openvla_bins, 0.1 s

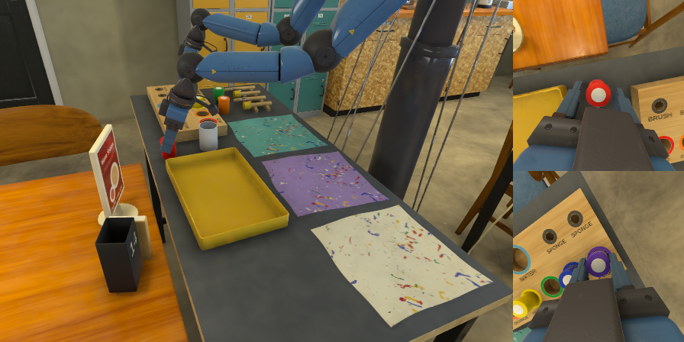R -283 -369 1330, -38 78 49, -3 -54 84, 41. L -245 -81 948, -39 78 49, -4 -55 83, 59. Base. Camera 509, 5 -84 -54

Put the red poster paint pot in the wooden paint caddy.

128 129 129 128 128 128 95 128 128 128 128 128 128 161 128 128 128
